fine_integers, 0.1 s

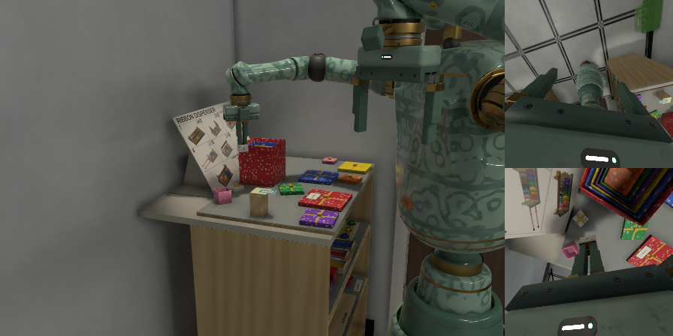R 534 -397 187, 0 0 -100, -99 -14 0, 6. L 379 379 368, 1 0 -100, 50 -86 0, 110. Base. Camera 664 1004 502, -11 -95 -28, -99 12 -3
53424,-39687,18661,23681,-20588,-18,618,37878,37869,36767,-30302,-8173,-107,11000,0,0,0

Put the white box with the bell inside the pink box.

55484,-37819,17106,24071,-20154,81,1000,37862,37875,36768,-30308,-8176,-103,11000,1,-1,0
